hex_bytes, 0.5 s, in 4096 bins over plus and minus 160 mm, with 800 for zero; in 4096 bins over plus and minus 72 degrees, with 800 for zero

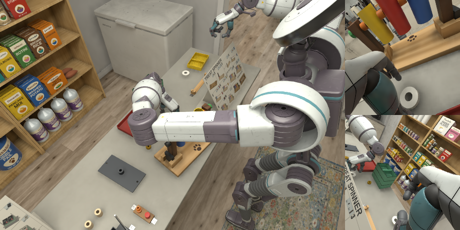R 233 753 1240, -20 98 -4, -97 -20 -10, 15, tips 24 33 133, 26 83 135, 9 54 93. L -69 1055 889, 0 100 0, -88 0 48, 56, tips 22 -6 153, 21 -110 155, 9 -55 93. Base. Camera 1907, -4 76 65, 100 6 0

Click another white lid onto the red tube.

800800800800800800DF880080080080080080080080080080E7FE962800800800A3B8027A680080185F800800800800800800800
